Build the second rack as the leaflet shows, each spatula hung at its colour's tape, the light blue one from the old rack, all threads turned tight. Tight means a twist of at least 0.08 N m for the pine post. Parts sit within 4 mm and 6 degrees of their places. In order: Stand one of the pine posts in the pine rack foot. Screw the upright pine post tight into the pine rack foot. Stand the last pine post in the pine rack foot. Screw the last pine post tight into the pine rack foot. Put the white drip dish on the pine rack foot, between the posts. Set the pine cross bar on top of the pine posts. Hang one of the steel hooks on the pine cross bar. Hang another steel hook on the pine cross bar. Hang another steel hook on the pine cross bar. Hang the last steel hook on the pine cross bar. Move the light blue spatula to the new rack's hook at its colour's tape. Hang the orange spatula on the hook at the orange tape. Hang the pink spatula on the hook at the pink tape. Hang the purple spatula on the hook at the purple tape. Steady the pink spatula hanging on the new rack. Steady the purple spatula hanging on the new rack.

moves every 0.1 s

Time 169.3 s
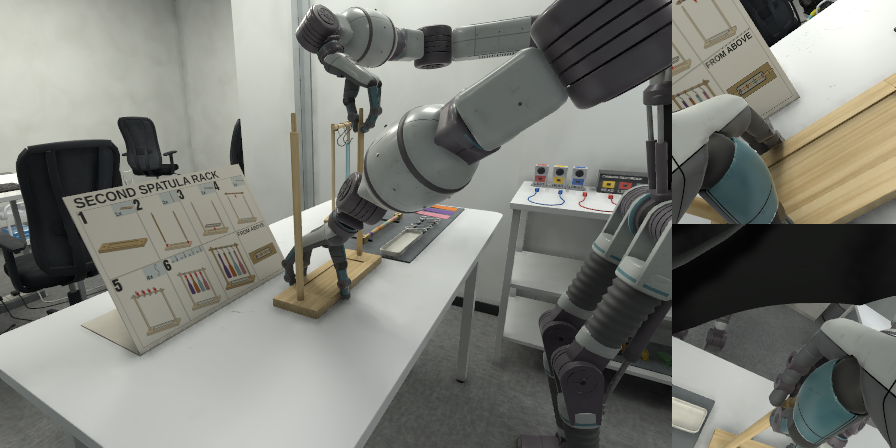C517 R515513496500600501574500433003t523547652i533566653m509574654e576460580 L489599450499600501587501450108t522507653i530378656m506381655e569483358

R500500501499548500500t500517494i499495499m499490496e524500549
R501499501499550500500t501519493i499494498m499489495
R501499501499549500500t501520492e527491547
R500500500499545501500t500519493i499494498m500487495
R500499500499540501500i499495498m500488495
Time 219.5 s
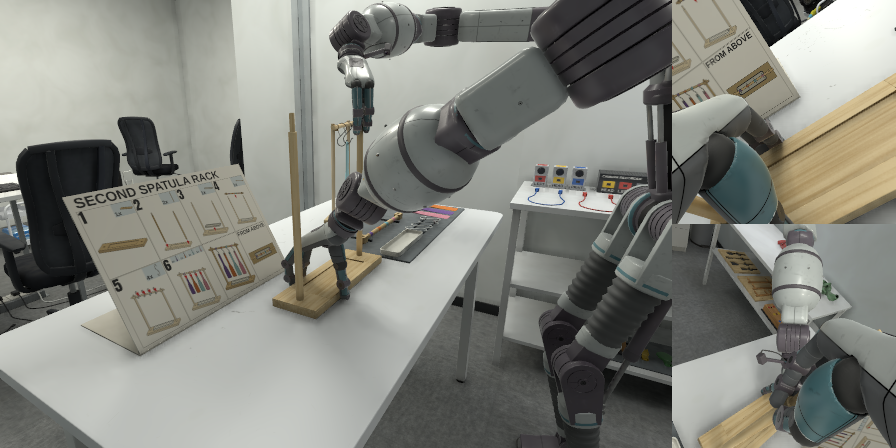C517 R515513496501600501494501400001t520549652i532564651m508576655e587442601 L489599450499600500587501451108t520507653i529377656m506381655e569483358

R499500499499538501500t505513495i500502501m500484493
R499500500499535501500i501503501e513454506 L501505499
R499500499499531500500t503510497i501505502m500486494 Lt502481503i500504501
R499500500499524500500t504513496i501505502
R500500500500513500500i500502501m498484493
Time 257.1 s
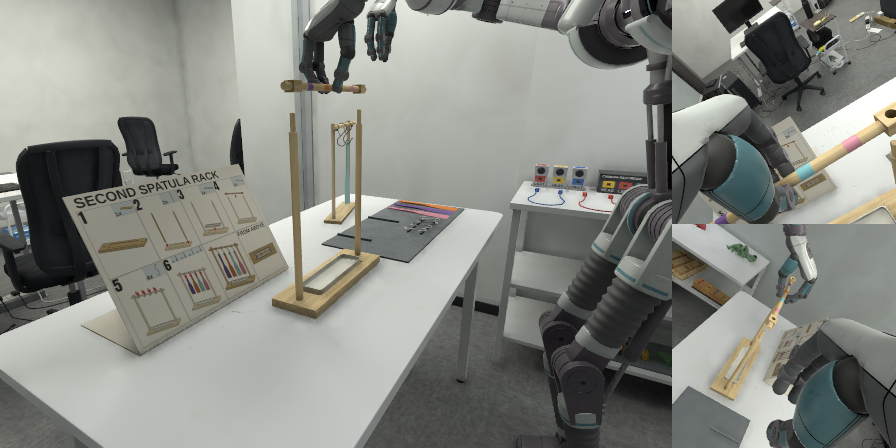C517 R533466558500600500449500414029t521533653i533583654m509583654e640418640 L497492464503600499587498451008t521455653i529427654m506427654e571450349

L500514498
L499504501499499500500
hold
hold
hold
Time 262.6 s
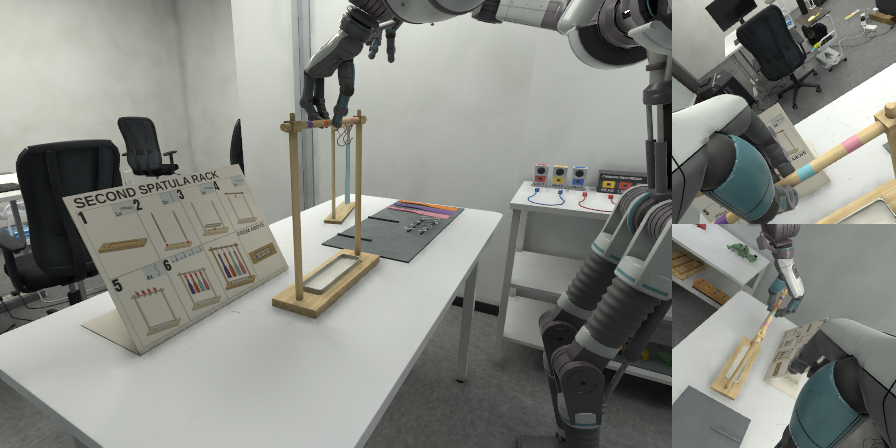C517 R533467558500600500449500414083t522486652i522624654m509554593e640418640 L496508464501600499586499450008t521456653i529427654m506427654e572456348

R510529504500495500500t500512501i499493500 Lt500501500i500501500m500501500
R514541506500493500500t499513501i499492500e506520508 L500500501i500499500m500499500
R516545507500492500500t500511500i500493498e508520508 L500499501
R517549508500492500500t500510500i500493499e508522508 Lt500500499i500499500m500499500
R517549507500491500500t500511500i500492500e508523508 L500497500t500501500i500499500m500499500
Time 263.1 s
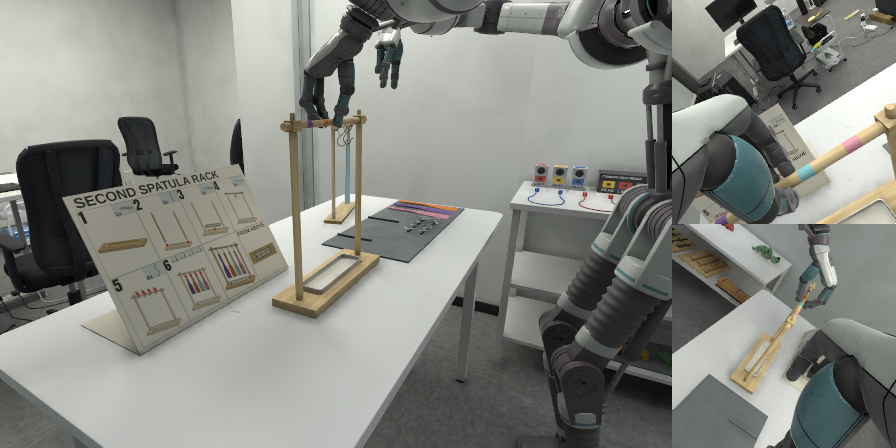C517 R541488561500600500460500408058t522504653i521611654m509554593e644428644 L496508464501600499586499449012t521458653i529425654m506425654e572456348

R517550507500491500500t500510497i500491496e507523507 L500486500t500505500i500495500m500495500
R517548507500491500500t501510490i501490490e507522506 L499473500t500510500i500491500m500491500
R518548507500492500500t502511483i502490485e507521505 L500471500t500511500i500488500m500489500
R518550507500492500500t502508484i503491485e505522504 L501478500t500509500
R517550507500491500500t501506490i502491491e504521503 L500487500i500497500
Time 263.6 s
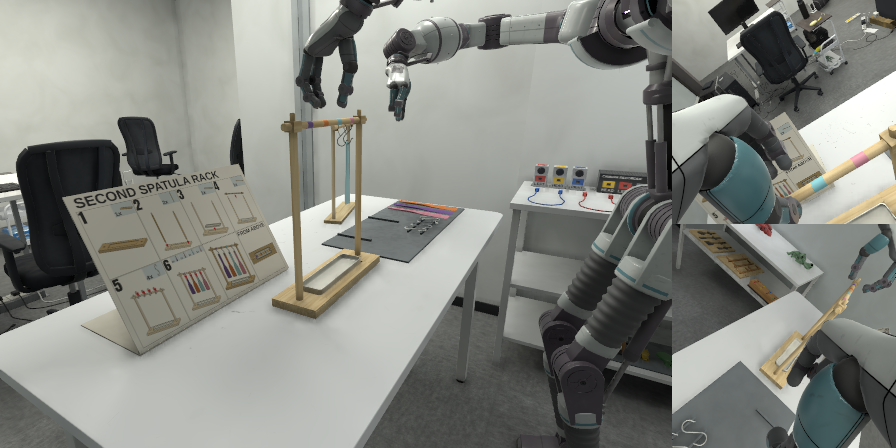C517 R550515565500600500475500403031t524522637i524593639m509554593e647440647 L496496464501600499586499449036t521469653i529413654m506414654e572452348

R516550507500491500500t500506496i501497496e503521502 L499496500
R516549507500492500500i500497500e503520502
R517549507500492500500t500502500i500498500e502520501
R517549507500491500500e501520501
R517548507500491500500e500519500
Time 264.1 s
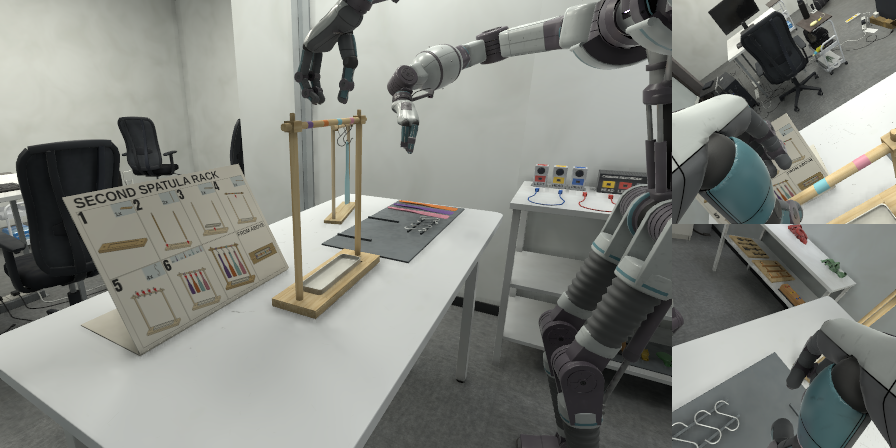C517 R559542569500600500492500400023t524528633i525588635m509554593e649451648 L496495464501600499586499449038t521471653i529413654m506413654e572452349

R518550506500492500500t500501500e499520499
R516548507501492500500e499519498
R517549507501492500500e497520497
R518550506500492500500e497521497
R517549507500492500500e496521497
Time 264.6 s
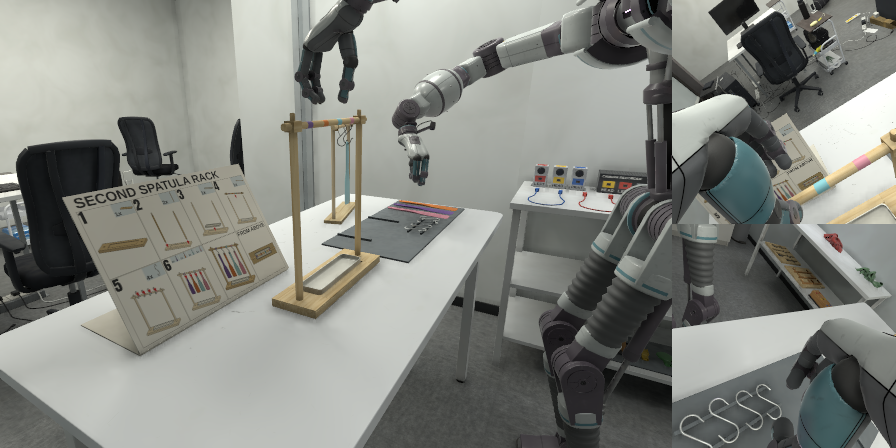C517 R569569572500600500507500400022t524529633i525587635m509554593e648463647 L496496464501600499586498449038t521471653i529413654m506413654e572452349

R514546506500492500500e495520496
R510544504500495500500e493520494
R506540502501497500500e492518494
R502532501e493515494
R501526500e494513495
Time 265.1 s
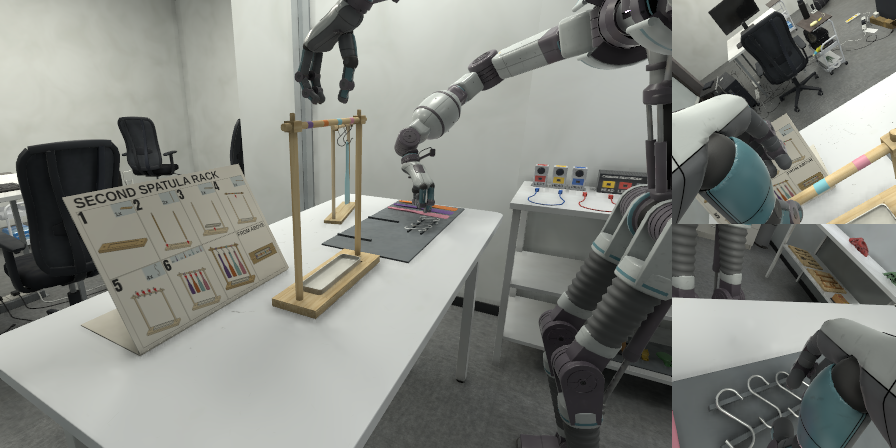C517 R574592575501600500516500401022t524529633i525587635m509554593e644473644 L496496464501600499586498449038t521471653i529413654m506413654e572452349

R499513500500500501500e497506498
R501505500
hold
hold
R500501500
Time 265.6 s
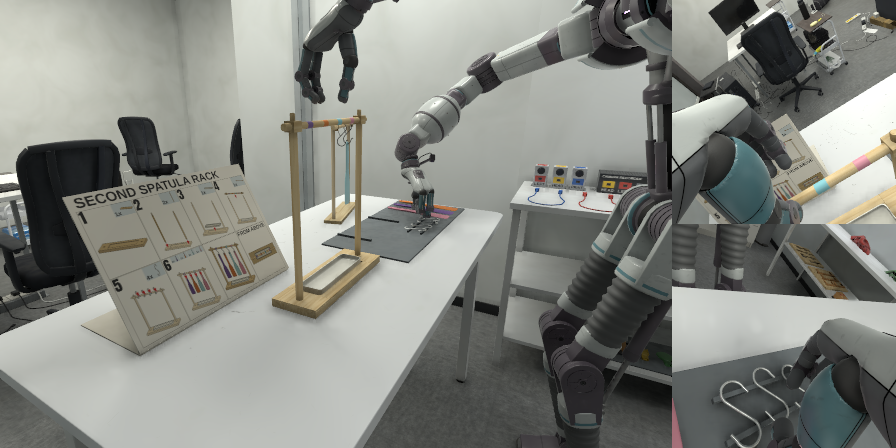C517 R573595575500600500516500401022t524529633i525587635m509554593e643475643 L496495464501600499586499449038t521471653i529413654m506413654e572452349

R500503500500502501500
R500504500501503502500
R501505500501503501500
R501505500500502501500
R500505500500502501500
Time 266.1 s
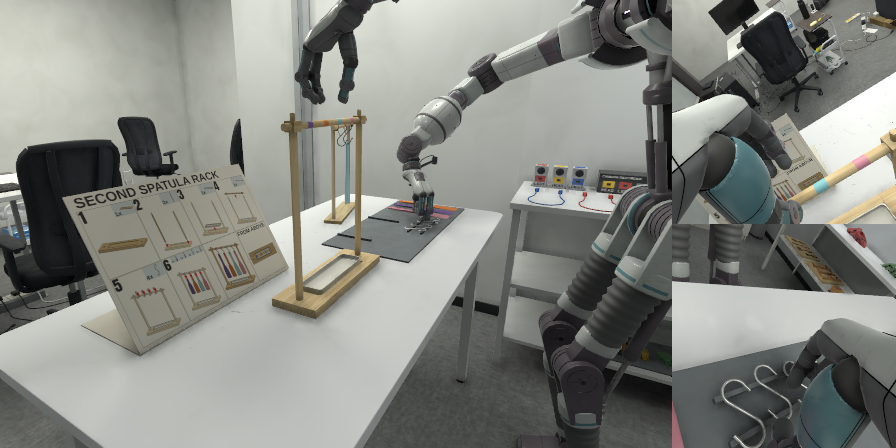C517 R573597575498600501512501401022t524529633i525587635m509554593e644476644 L496495464501600499586499449038t521471653i529413654m506413654e572452349

R500505500
R500505500
R500506500
R499505500
R500505500
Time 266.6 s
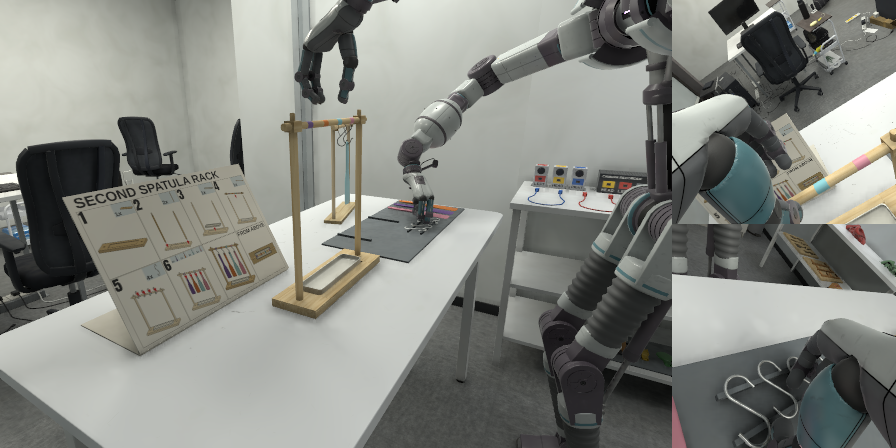C517 R573600575498600501511501401022t524529633i525587635m509554593e644477643 L496496464501600499586499449038t521471653i529413654m506413654e571452349

R500505500
R500500500
hold
hold
hold
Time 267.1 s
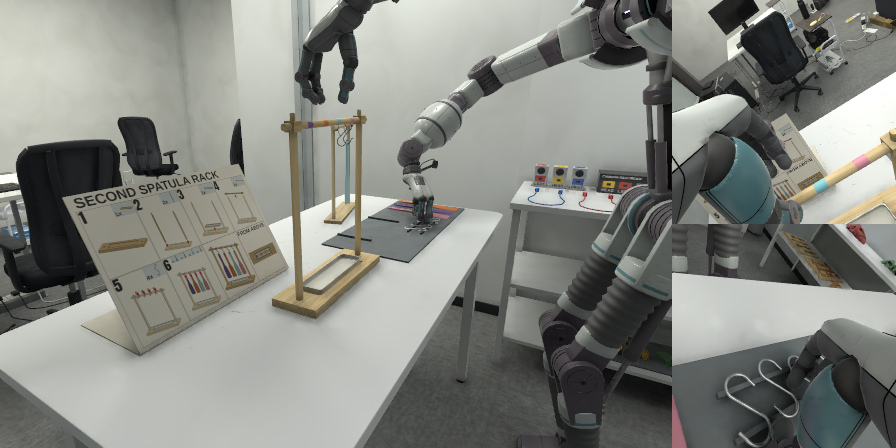C517 R573600575498600501511502401022t524529633i525587635m509554593e644478643 L496496464501600499586499449038t521471653i529413654m506413654e571452349

hold
hold
R500497500
R500495500
hold
hold
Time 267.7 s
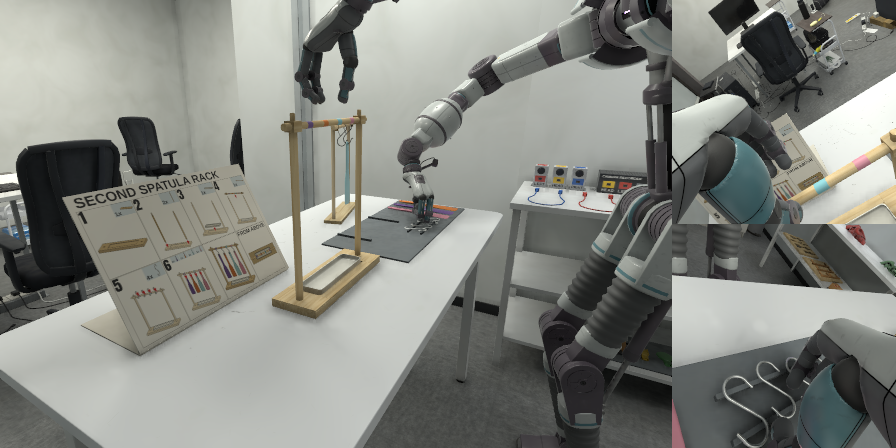C517 R573599575497600501511502401022t524529633i525587635m509554593e644477643 L496495464501600499586499449038t521471653i529413654m506413654e571452349

hold
R501500501t500503500i500496500
R501500502t500505500i500495500
Ri500495500
Ri501495500
Rt500502500i501495500
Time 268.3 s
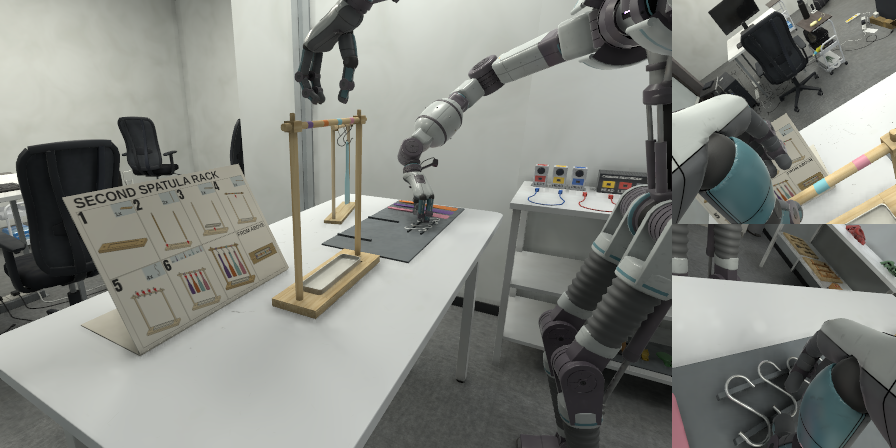C517 R573599575497600501511501401014t524533633i526581635m509554593e645477644 L496495464501600499586499449038t521471653i529413654m506413654e571452349

Rt500502500i501495500
Rt500503500i500495500
Rt500503500i500495500
Rt500503500i500495500
Rt500503500i501495500
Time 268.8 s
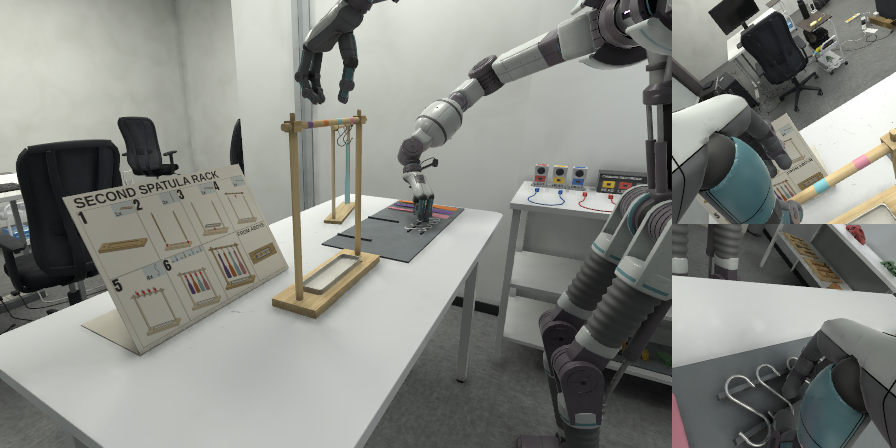C517 R573599575497600501511502401006t524537634i527573635m509554593e645477644 L496495464501600499586499449038t521471653i529413654m506413654e571452349

Rt500504500i501495500
Rt500504500i501495500
Rt500505500i500495500
Rt500505500
Rt500505500i500498500
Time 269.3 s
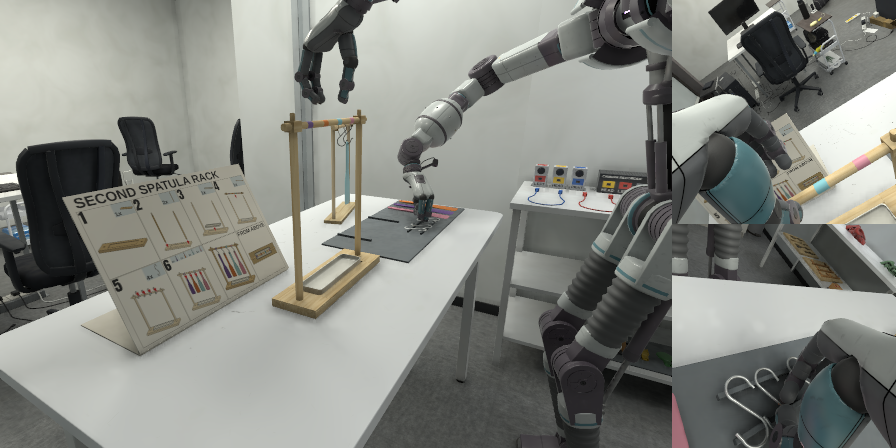C517 R573599575497600501511502401000t524544634i528566636m509554593e645477644 L496495464501600499586499449038t521471653i529413654m506413654e571452349

Rt500505499
Rt500505499
Rt500501500i500503500
Rt500497500i499507500
Rt500493500i499509499
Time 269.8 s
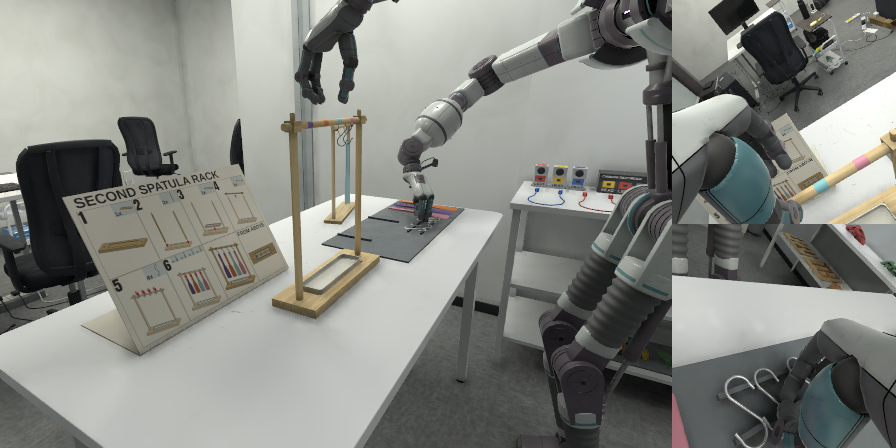C517 R573599575497600501511502401000t524547634i527569636m509554593e645477644 L496495464501600499586499449038t521471653i529413654m506413654e571452349

Rt500490500i498510500
Rt500489500i499511500
Rt500489500i499511500
Rt500490502i499509500
Rt500494500
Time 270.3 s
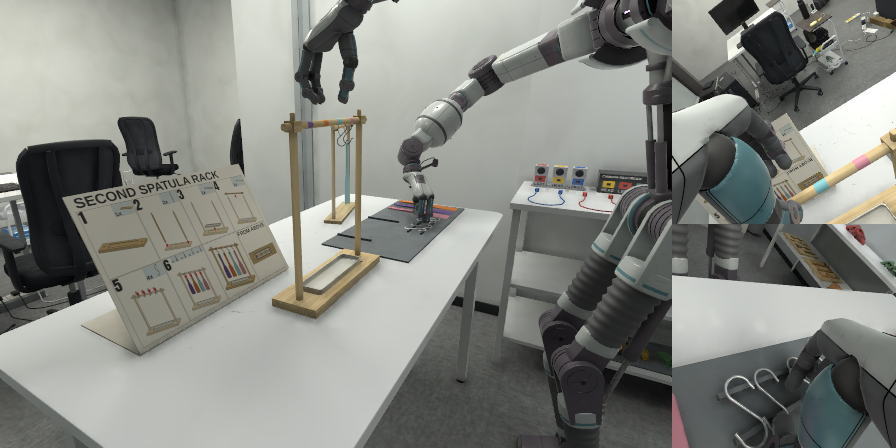C517 R573599575497600501511501401018t524531634i526586635m509554593e645477644 L496495464501600499586499449038t521471653i529413654m506413654e571452349

hold
hold
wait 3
R500497500
R500494500
R500493500
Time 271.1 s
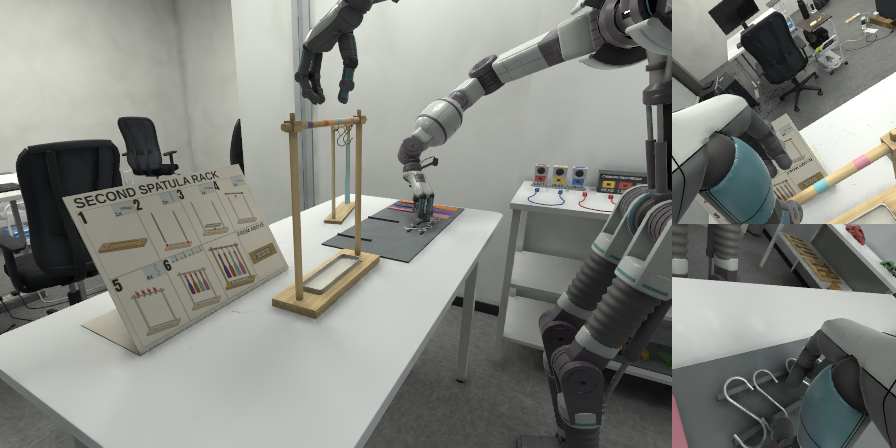C517 R573598575497600501511502401022t524529633i525588635m509554593e645477644 L496495464501600499586499449038t521471653i529413654m506413654e571452349

R500493500
R500493500
R500493499
R500493499
R500493500
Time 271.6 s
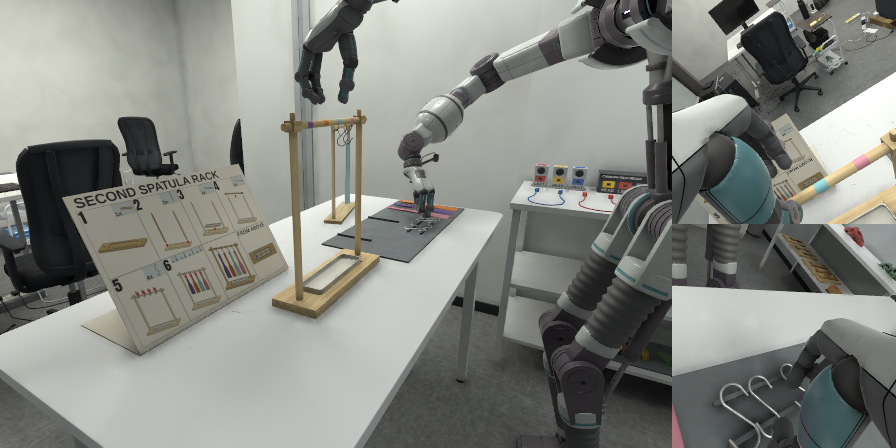C517 R574594575497600501511502401022t524529633i525588635m509554593e646475645 L496496464501600499586499449038t521471653i529413654m506413654e571452349

R500495501
hold
R500500500
hold
hold
R500500502500502500500
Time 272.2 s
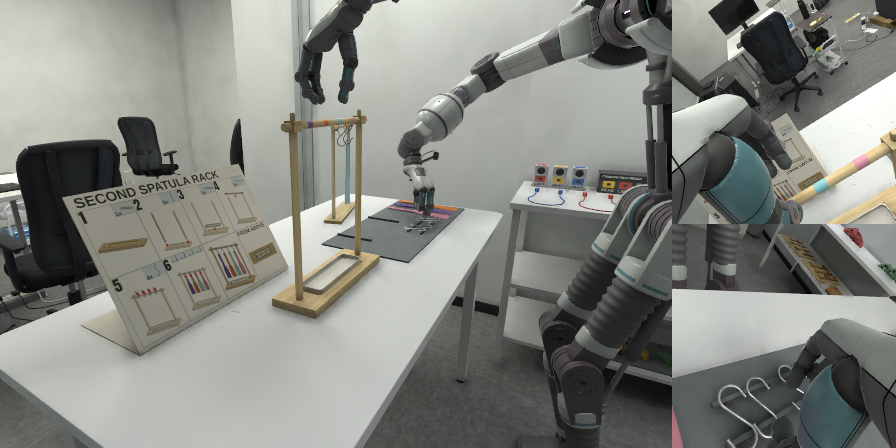C517 R573593575497600501511502401022t524529633i525588635m509554593e647474645 L496496464501600499586499449038t521471653i529413654m506413654e571452349

R501499506499505499500
R501499509499508499500e508496503
R501499509499509499500
R501503507499507499500
R502509505500505499500
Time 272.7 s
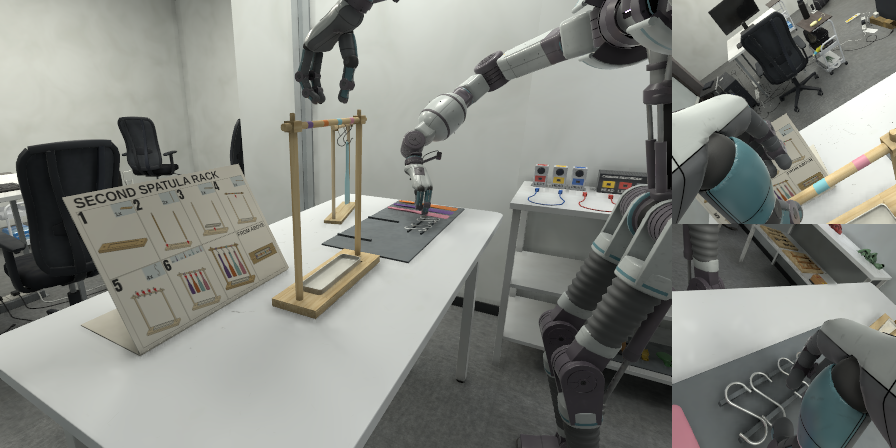C517 R574594579500600500498500400022t524529633i525588635m509554593e651473646 L496496464501600499586499449038t521471653i529413654m506413654e572452349

R500507503
R499502501500501500500
hold
hold
hold
R500501500
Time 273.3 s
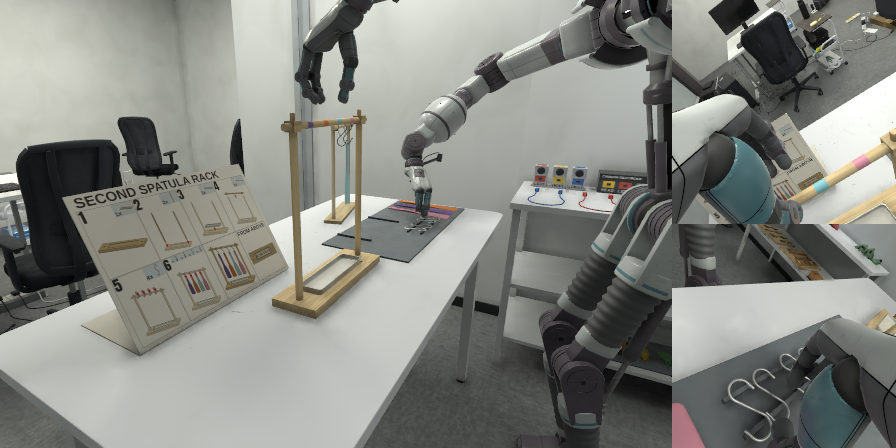C517 R574595580500600500496500400022t524529633i525588635m509554593e651474646 L496495464501600499586499449038t521471653i529413654m506413654e572452349

R499504499
R499506499
R499506499500501499500
R500505499
R500505499
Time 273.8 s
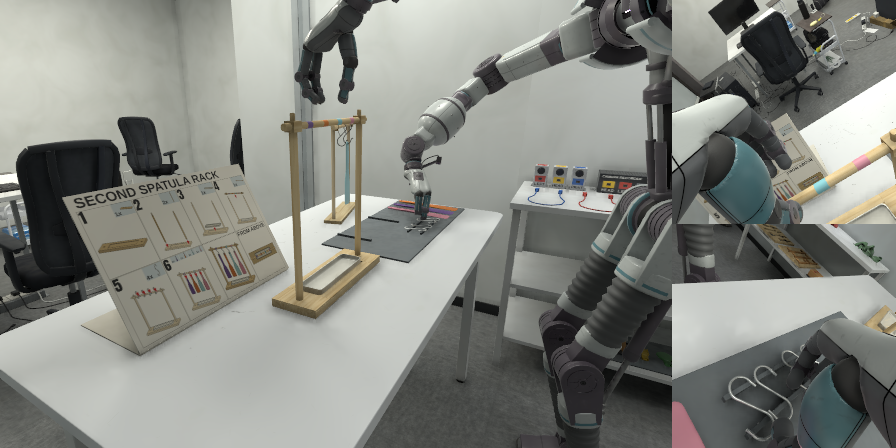C517 R574598579501600500495500400022t524529633i525588635m509554593e650476645 L496495464501600499586499449038t521471653i529413654m506413654e572452349

R500506500
R500506500
R500506500
R500505500
R501506500
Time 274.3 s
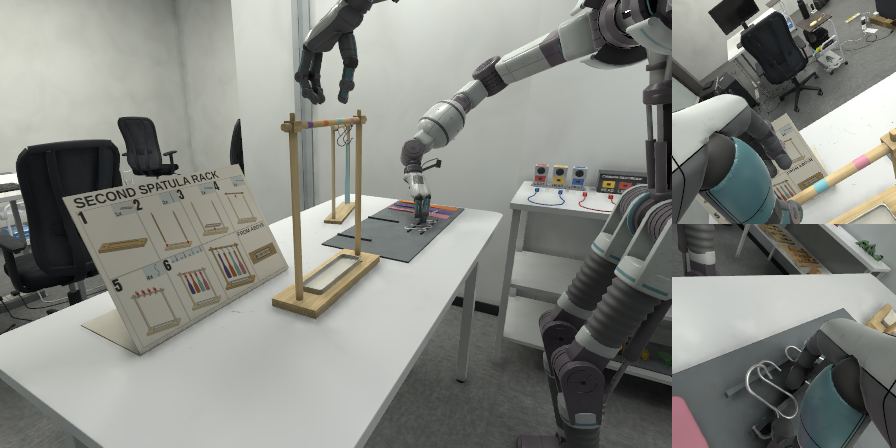C517 R574601579501600500495500400022t524529633i525588635m509554593e649478645 L496495464501600499586499449038t521471653i529413654m506413654e572452349

R501506500
R500506500e496500499
R500500500
Re503501501
hold
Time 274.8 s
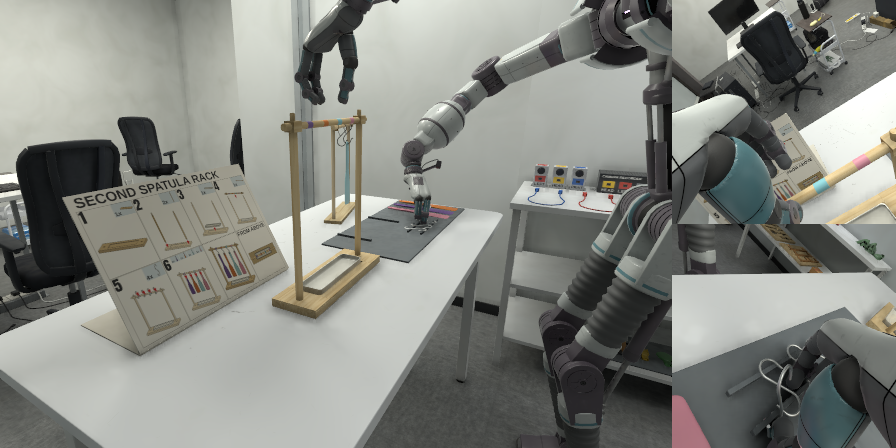C517 R574601579501600500495500400022t524529633i525588635m509554593e649478645 L496496464501600499586498449038t521471653i529413654m506413654e571452349

hold
hold
Rt501500501
R500499500
R500497500
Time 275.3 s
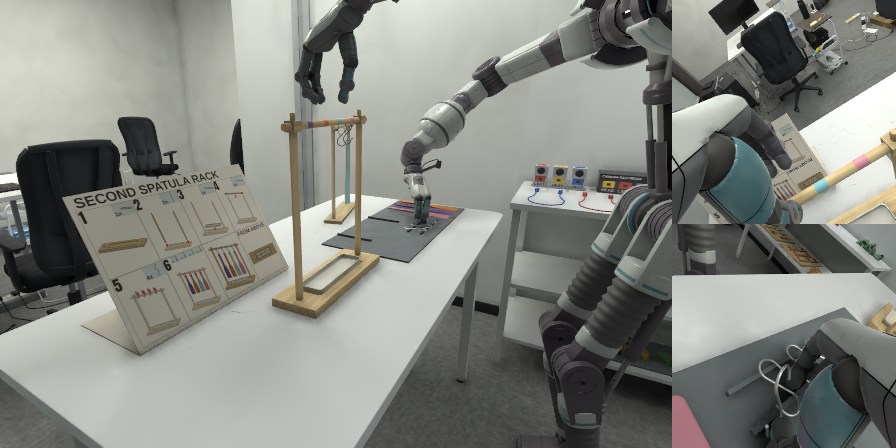C517 R574601579501600500495500400022t525529634i525588635m509554593e649478645 L496496464501600499586499449038t521471653i529413654m506413654e572452349

R500496500
R500497500t500500499
hold
hold
R500500500
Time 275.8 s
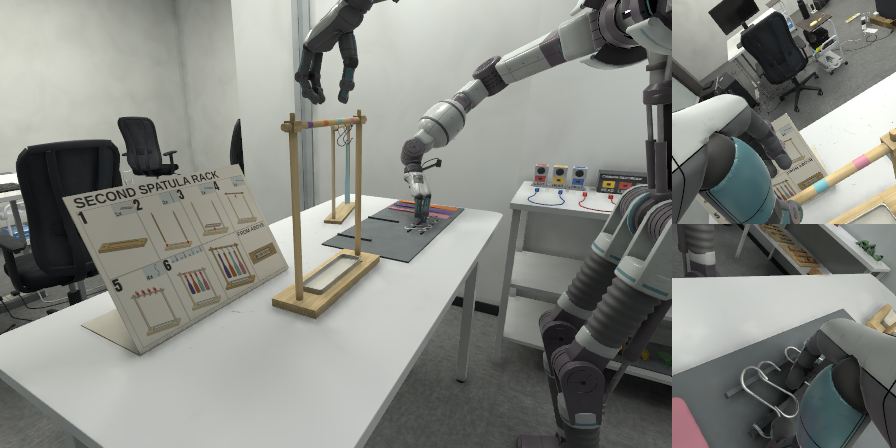C517 R574600579501600500495500400022t525529633i525588635m509554593e649478645 L496495464501600499586499449038t521471653i529413654m506413654e572452349

hold
Rt499502500i500497500
Rt500505500i501495500
Ri501495500
Rt500503500i501495500
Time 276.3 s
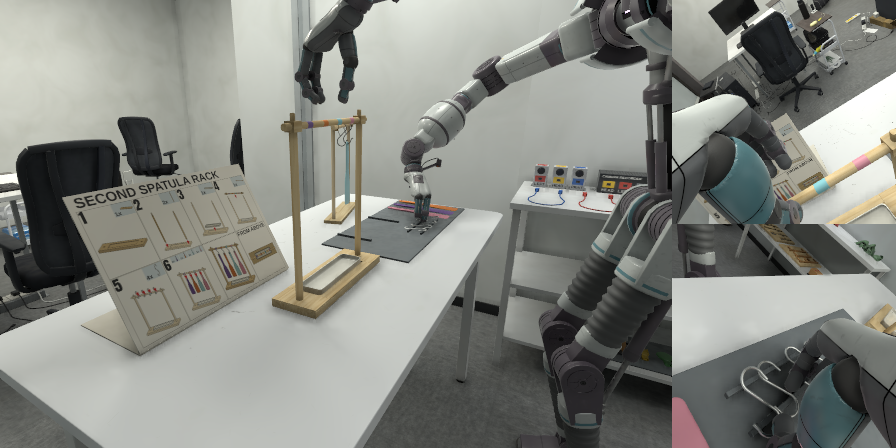C517 R574600579501600500495500400015t525533633i526583635m509554593e649478645 L496495464501600499586499449038t521471653i529413654m506413654e572452349

Ri500495500
Rt500502500i500499500
Rt500502500i500501500
Rt500503500
Rt500499500i500498499
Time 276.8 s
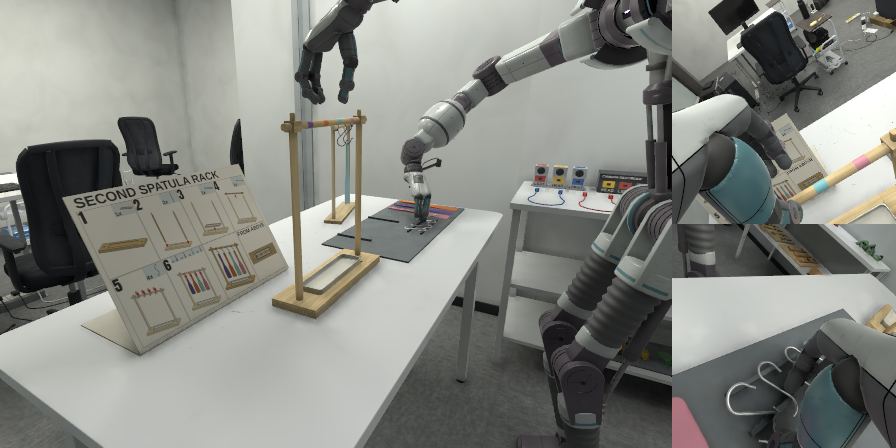C517 R574600579501600500495500400012t524536633i526581636m509554593e649478645 L496495464501600499586499449038t521471653i529413654m506413654e572452349

Rt500501499i500496498m500500497
Ri500496499m500499496
Rt500502499i500497499m500500496
Ri500497499m500500496
Rt500503500m500500496
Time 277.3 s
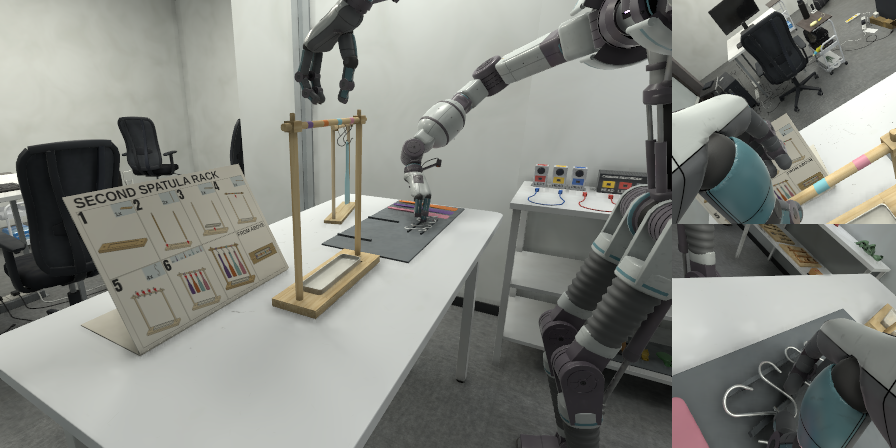C517 R574600579501600500495500400011t524535633i526579635m509554587e649478645 L496495464501600499586499449038t521471653i529413654m506413654e572452349

Rm500500496
Rm500500496
Rm500500497
R500499500i501496499m500501497 L499498496
R500496500 L495494484
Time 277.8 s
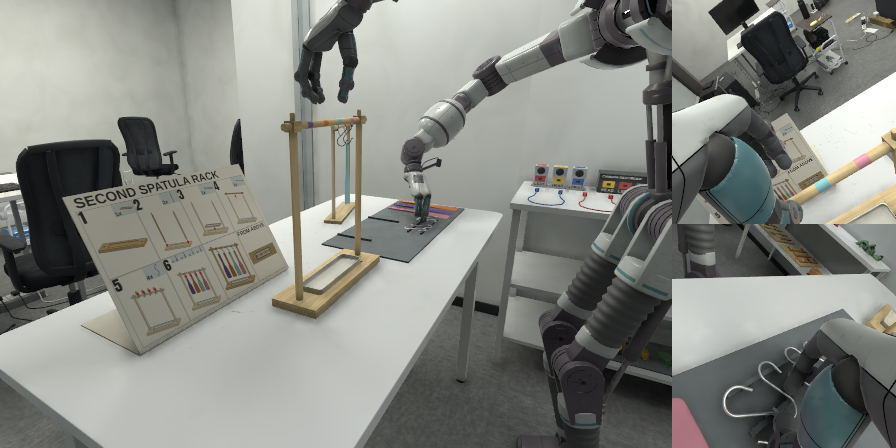C517 R574599579501600500495500400011t524535633i526579635m509555581e649477645 L496495463501600499586498449038t521471653i529413654m506413654e572452348

R500492500 L491488471
R500488499 L489484460
R500483499 L488481455
R499472498 L486481453e521493482
R497464492500498502500 L486481453e520493484
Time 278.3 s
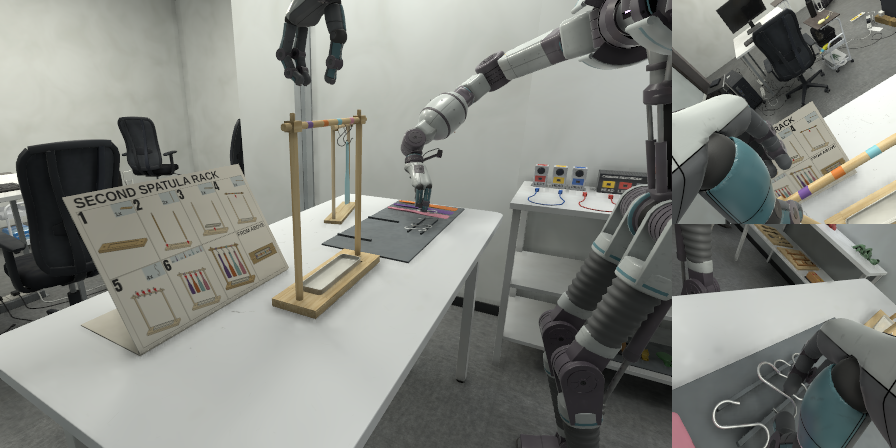C517 R574589578500600500496500400011t524535633i527578635m509555581e652473647 L489486440501600500586499449038t521471653i529413654m506413654e582450339

R491465477500496505500 L486481453e518495486
R487470463500495508500e490489499 L486482453e516496488
R486473456499493510500e486492497 L485482453
R484472455499491512500e485493496 L485481453
R486475455498490512500e484496495 L486483454
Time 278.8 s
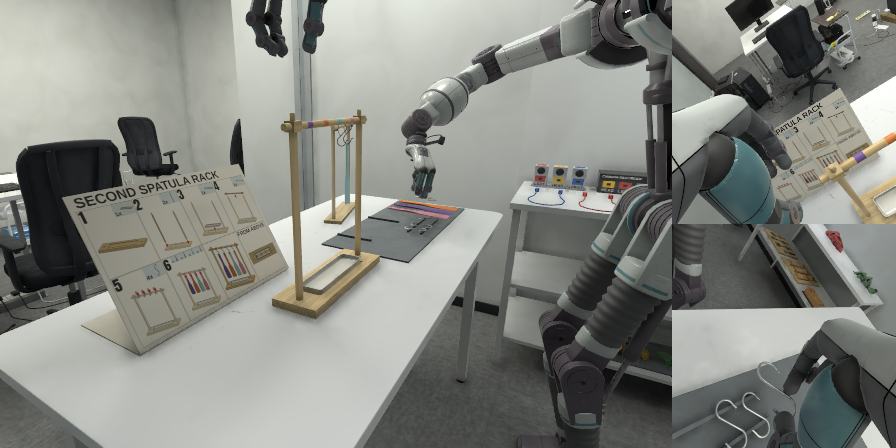C517 R566573558483598499509500400011t524535633i527578635m509555581e647467646 L482476414502600500586498449038t521471653i529413654m506413654e590447333

R487474455498489512500e483497494 L488483459
R487473456497489512500e481497493 L491485468
R487473456497488512500e479497492 L494491478
R487474457497488511500e478499491 L496497489
R485472457497487511500e477499489
